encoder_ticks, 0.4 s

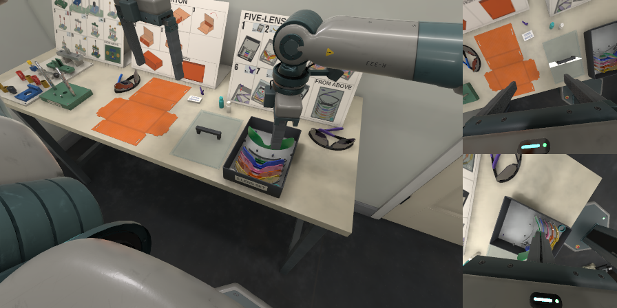R joints 100 -2 -94 92 -80 86 -23, 505 147 103, -1 -1 -100, -90 -44 1, 2. L joints 137 73 -122 107 106 -99 32, 487 497 219, 0 0 -100, 0 -100 0, 128. Torso joints 583. Base. Camera 120 44 523, 54 33 -77, 52 -85 0
3183,2023,974,3095,1137,3022,1791,2,3606,2879,664,3268,3253,917,2410,128,583,0,0,2048

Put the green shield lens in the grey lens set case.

3171,2014,964,3092,1116,3006,1803,0,3606,2879,665,3268,3254,917,2410,128,583,0,0,2048
